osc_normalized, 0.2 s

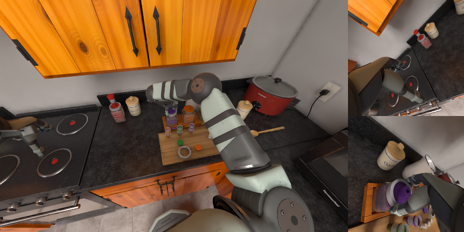R 615 -249 142, 0 0 -100, 53 -84 0, 71, tips 14 -1 104, 20 83 105, 5 83 105, -8 35 48. L 471 232 350, 0 0 -100, -100 0 0, 81, tips 13 10 103, 18 -89 104, 3 -89 105, -11 -90 102. Base. Camera 127 -33 669, 62 -30 -73, -43 -90 0

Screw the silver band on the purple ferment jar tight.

[0.005, -0.001, 0.002, -0.003, 0.001, 0.445, -1.00, 0.001, -0.058, -0.013, 0.001, 0.027, -0.007, 0.000, 0.032, 0.000, 0.000, -0.006, 0.024, 0.002, 0.005, -0.002, 0.000, 0.000, 0.000, -1.00, 0.000, 0.000, 0.000, 0.000, 0.000, 0.000, 0.000, 0.000, 0.000, 0.000, 0.000, 0.000, 0.000, 0.000, 0.000]
